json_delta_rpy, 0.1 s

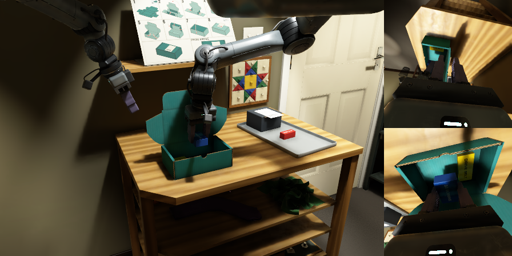R 408 12 911, 24 0 -97, 2 100 0, 44. L 473 216 1033, -1 -36 -93, 100 -2 0, 22. Base. Camera -427 384 1308, 86 -36 -37, -40 -92 -3

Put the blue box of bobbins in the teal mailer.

{"right": {"position": {"x": 0.4, "y": -0.8, "z": -10.9}, "grip": 0.36}}
